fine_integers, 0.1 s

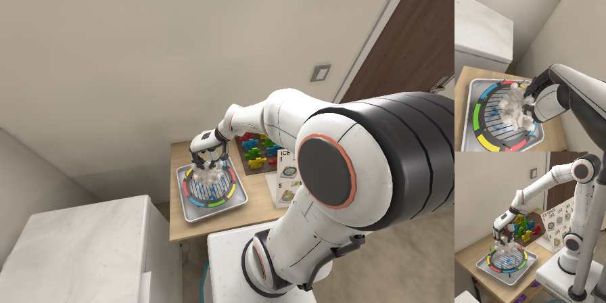R 453 152 1018, -3 -4 -100, 45 89 -5, 14, tips 21 47 176, 33 83 177, 8 81 177, -15 60 80, -31 60 72. Base. Camera 15 143 1634, 62 -12 -77, -18 -98 0
45314,15217,101791,-7304,-30311,653,1391,2143,4697,17595,3339,8331,17749,846,8104,17732,-1454,6033,7999,-3115,5953,7218,0,0,0

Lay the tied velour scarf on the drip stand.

45408,15414,98624,-7311,-30318,429,27,2276,6572,17006,3179,7459,17445,805,7221,17336,-1482,6004,8017,-3037,5911,7193,2,3,2
